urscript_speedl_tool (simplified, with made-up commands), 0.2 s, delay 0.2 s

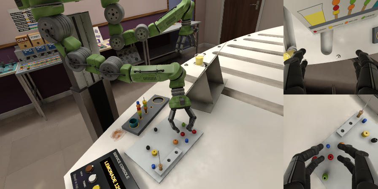R 112 532 533, 1 84 -55, -100 0 -3, 36, tips 19 -26 147, 18 26 146, -18 26 146, -18 -26 147. L 257 354 1104, 0 100 0, -79 0 -62, 126, tips 18 74 147, 18 -74 147, -18 -74 147, -18 74 147. Base. Camera 595, -7 52 85, 99 14 0

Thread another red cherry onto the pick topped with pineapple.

right: speedl(in_tool([-0.036, -0.001, 0.064, 0.00, 0.00, 0.00]), a=5)
right: rq_move(203)
right: set_thumb([0.000, 0.007, 0.000])
right: set_index([0.000, -0.008, 0.000])
right: set_middle([0.000, -0.003, 0.000])
right: set_ring([0.000, 0.006, 0.000])
left: speedl(in_tool([0.000, 0.000, 0.000, 0.00, 0.00, 0.00]), a=5)
left: rq_move(0)
left: set_thumb([0.000, 0.000, 0.000])
left: set_index([0.000, 0.000, 0.000])
left: set_middle([0.000, 0.000, 0.000])
left: set_ring([0.000, 0.000, 0.000])
set_base([0.000, 0.000, 0.00])
